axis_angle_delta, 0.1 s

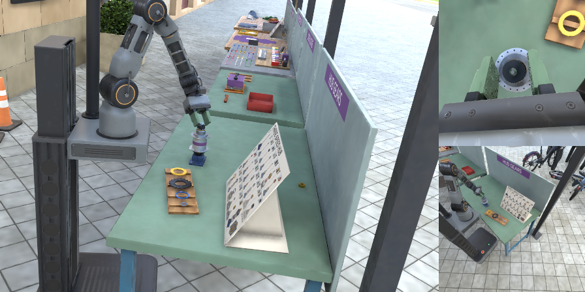R 386 55 1025, 32 -60 -73, -88 -47 1, 41. Base. Camera 227 -1645 1617, 13 92 -37, 99 -10 11

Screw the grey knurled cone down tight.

position: 0.0 0.0 0.0; rotation: 0.88 0.48 0.00 9.5
